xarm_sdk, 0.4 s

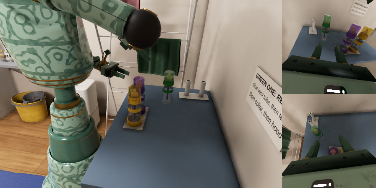R 369 -151 282, 67 -14 -73, -20 -98 1, 64. L 306 48 122, 75 -64 -17, -65 -76 0, 40. Base. Camera 166 -850 502, 22 85 -48, 97 -24 2
right.set_servo_cartesian([368.9, -150.9, 281.6, 179.6, -43.0, -11.5])
right.set_gripper_position(493)
left.set_servo_cartesian([306.2, 47.6, 122.2, 178.5, -80.3, -38.8])
left.set_gripper_position(311)
base.move(0.0, 0.0, 0.0)

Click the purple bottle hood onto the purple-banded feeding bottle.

finish()
